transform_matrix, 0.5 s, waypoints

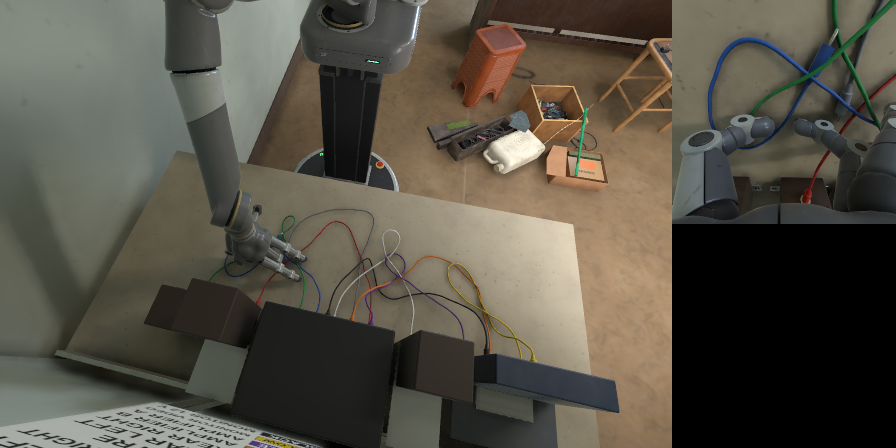R 641 -125 7, 8 2 -100, -1 100 2, 22, tips 0 -24 158, 30 125 157, 0 21 160, -30 125 157. Base. Camera 876 158 863, -42 -10 -90, -22 98 0
matrix: -0.996 -0.009 0.085 0.641 -0.007 1.000 0.019 -0.125 -0.085 0.019 -0.996 0.007; gripper: 0.022; thumb: 0.000 -0.024 0.158; index: 0.030 0.125 0.157; middle: 0.000 0.021 0.160; ring: -0.030 0.125 0.157
base: 0.000 0.000 0.000

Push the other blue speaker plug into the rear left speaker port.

matrix: -0.996 -0.009 0.088 0.641 -0.007 1.000 0.018 -0.125 -0.088 0.018 -0.996 0.004; gripper: 0.013; thumb: 0.000 -0.018 0.158; index: 0.030 0.125 0.156; middle: 0.000 0.017 0.160
